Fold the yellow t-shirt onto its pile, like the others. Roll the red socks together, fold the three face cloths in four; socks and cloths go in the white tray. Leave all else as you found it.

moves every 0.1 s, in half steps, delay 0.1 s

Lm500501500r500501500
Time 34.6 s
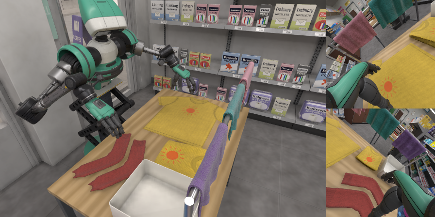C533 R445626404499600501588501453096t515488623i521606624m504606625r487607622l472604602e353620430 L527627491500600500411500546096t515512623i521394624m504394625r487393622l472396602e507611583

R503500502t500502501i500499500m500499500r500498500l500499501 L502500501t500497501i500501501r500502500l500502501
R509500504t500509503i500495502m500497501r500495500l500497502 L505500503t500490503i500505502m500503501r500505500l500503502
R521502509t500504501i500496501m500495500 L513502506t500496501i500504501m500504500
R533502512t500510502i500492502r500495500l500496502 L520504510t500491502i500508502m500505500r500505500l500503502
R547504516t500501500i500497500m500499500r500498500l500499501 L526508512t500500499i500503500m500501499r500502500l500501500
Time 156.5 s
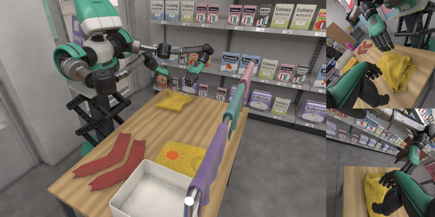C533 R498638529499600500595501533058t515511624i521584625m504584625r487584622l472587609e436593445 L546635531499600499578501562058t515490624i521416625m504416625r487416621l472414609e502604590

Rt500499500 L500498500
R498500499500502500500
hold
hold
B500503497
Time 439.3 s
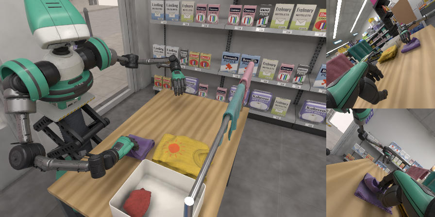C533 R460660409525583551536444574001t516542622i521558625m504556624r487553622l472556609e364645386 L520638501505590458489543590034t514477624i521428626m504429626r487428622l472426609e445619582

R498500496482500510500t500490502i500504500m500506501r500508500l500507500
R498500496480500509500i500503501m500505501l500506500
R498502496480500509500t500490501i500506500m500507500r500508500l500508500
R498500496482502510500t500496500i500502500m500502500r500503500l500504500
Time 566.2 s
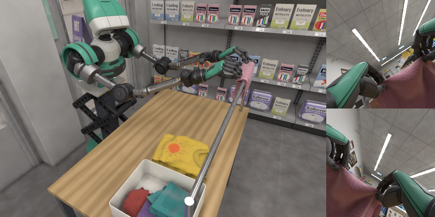C533 R581589447591534475533406491003t516539623i521557625m504558625r487553621l473555609e449619468 L601586481569540440470591527003t516461624i521442626m504443625r488449622l473447609e501621566

R487496506501500503500 L486494507502500501500
R483492508501500503500 L481492507
R479492510502500504500 L479494510
R476494511501500506500 L475494513502500501500
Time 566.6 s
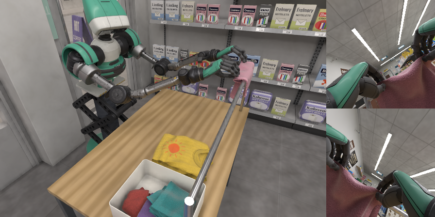C533 R578588448590535475534406491003t516539623i521557625m504558625r487553621l473555609e447619463 L598585482569541440469591527003t516461624i521442626m504443625r488449622l473447609e499623566

R472492513501498506500 L473492516
R471492515500498504500 L470490517501500503500
R469492515501500506500 L469492515501500503500e491520513
R469492515501500506500 L467490514e496518524
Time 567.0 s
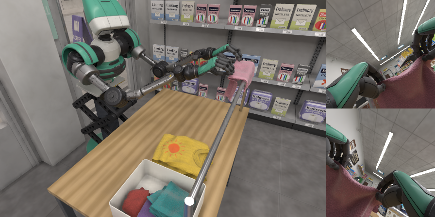C533 R573587451589539476537408490003t516539623i521557625m504557625r487553621l473555609e442620457 L592584485568543440468590528003t516461624i521442626m504443625r488449622l473447609e496628567

R466490516501500506500 L466492516502500501500e499516531
R466492516501500506500 L463492517503500502500e499514531
R464492515501500506500 L463494517e501512532
R466494516501500506500 L464494515501500503500e504510534
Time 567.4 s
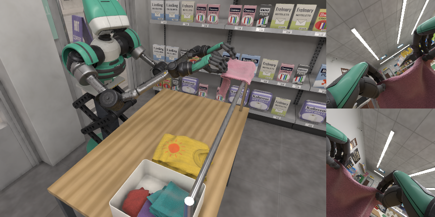C533 R566586454587542476541409489003t516538623i521557625m504557625r487553621l473555609e438621452 L585582488568544441467590529003t516461624i521442626m504443625r488449622l473447609e496632572

R466494516503500507500 L466496516502500504500e504508534
R467496514503500507500 L466494516e500508526
R467496514501498506500 L465496513503502502500
R467500514501498506500 L465500513502502504500
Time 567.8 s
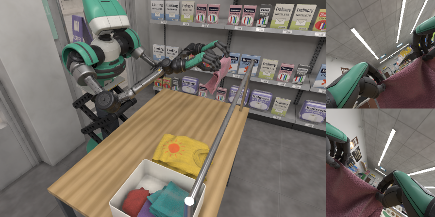C533 R559585457586546477544411488003t516539623i521557625m504557625r487553621l473555609e434621448 L578582492567546442465589530003t516461624i521442626m504443625r488449622l473447609e496634579

R465502513501500506500 L465502513502500504500
R461508513502500508500 L461508516504500505500
R456512512502500508500e473504480 L457512515504500505500
R453516515502500508500e471506479 L453516515504500505500
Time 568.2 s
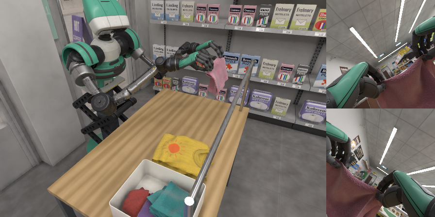C533 R552586459584550478549414487003t516539623i521557625m504557625r487553621l473555609e430622445 L571583494565549443463587533003t516461624i521442626m504443625r488449622l473447609e494637581

R453520515502500508500e469508482 L452518512506500506500
R451524514502500508500e468510484 L449522512507500507500
R449524512502500508500 L449524512507500507500
R447528511503500509500 L447530511506500509500
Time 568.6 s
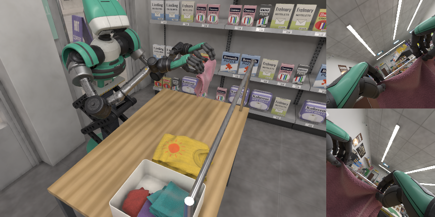C533 R542591462581555478553416486003t516539623i521557625m504557625r487553621l473555609e423624441 L561587497563554445459584536003t516461624i521442626m504443625r488449622l473447609e490641584

R449526510503500509500 L449528512505500508500
R450530511502500511500 L447528511506500506500
R452528512501500510500 L450528511507500507500
R455528511502500508500 L453526510507500507500
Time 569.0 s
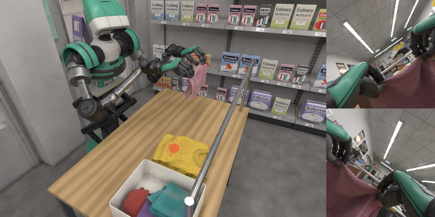C533 R531597465577560479558420484003t516539623i521557625m504557625r487553621l473555609e416626439 L550594500561559447455581539003t516461624i521443626m504443625r488449622l473447609e484647587

R456526510502500508500 L457526508505500508500
R460526507502500508500 L461524508506500506500
R465522506503500507500e472498489 L465522506506500506500
R471520505501500506500 L471518505504500505500
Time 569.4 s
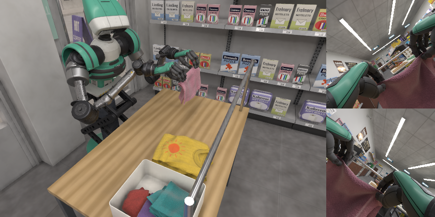C533 R522602466574565480562424483003t516539623i521557625m504557625r487553621l473555609e409628437 L541599501558564450452577542003t516461624i520443625m504443625r488449622l473447609e480650589

R475516505501500506500 L476516504502500504500
R483512504 L483512504502500504500
R491506503 L489506502
R494502501 L494502501
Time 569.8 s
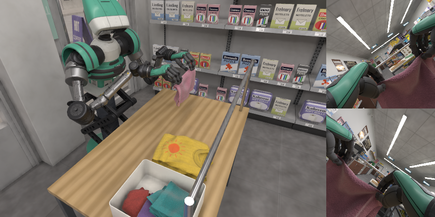C533 R518605467572567481564425483003t516539623i521557625m504557625r487553621l473555609e404628436 L537602502556566451450575543003t516461624i520443625m504443625r488449622l473447609e477652590

L497502501
hold
hold
hold
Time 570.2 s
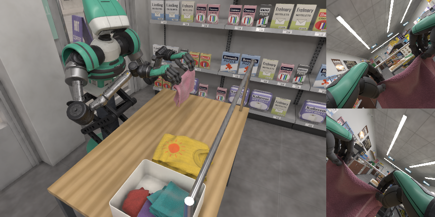C533 R517606468572567481564426483003t516539623i521557625m504557625r487553621l473555609e404628436 L537603502556567451449574543003t516461624i520443625m504443625r488449622l473447609e476652590

hold
R500500500
hold
hold
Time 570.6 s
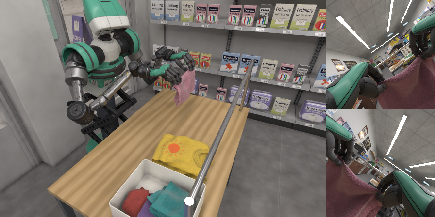C533 R518606467572567481564426483003t516539623i521557625m504557625r487553621l473555609e404628436 L537603502556567451449574543003t516461624i520443625m504443625r488449622l473447609e476652590

hold
hold
hold
hold
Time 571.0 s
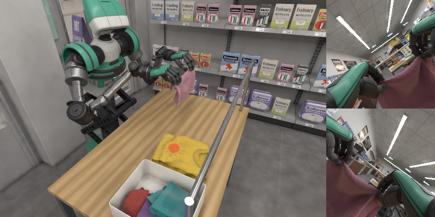C533 R518606467572567481564426483003t516539623i521557625m504557625r487553621l473555609e404628436 L537603502556567451449575543003t516461624i520443625m504443625r488449622l473447609e476652590

hold
hold
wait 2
B500496500
B500487500
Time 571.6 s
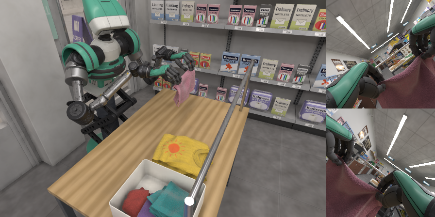C533 R518606467572567481565426483003t516539623i521557625m504557625r487553621l473555609e404628436 L537603502556567451449575543003t516461624i520443625m504443625r488449622l473447609e476652590

B500475500
B499463500
B499453500
B499446500
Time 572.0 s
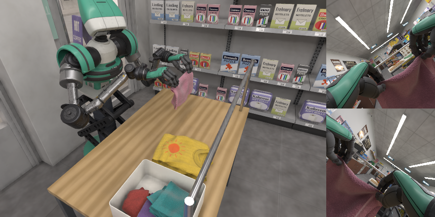C533 R513606458572567480565426483003t516539623i521557625m504557625r487553621l473555609e400628428 L532603493556567451449575543003t516461624i520443625m504443625r488449622l473447609e472652583

B500441500
B500438501
B500437501
B499439500
